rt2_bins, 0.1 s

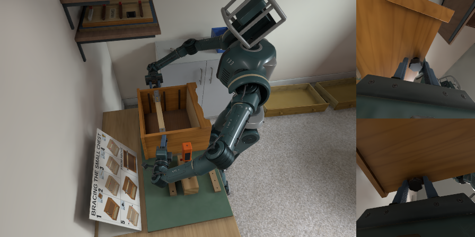R 515 -69 978, -25 97 1, -97 -25 5, 39. L 414 317 978, 2 -100 1, 5 1 100, 39. Base. Camera 297 946 1850, 5 -67 -75, -100 -8 0

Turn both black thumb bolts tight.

0 128 128 128 137 91 127 165 128 128 128 119 165 127 165 128 128 128
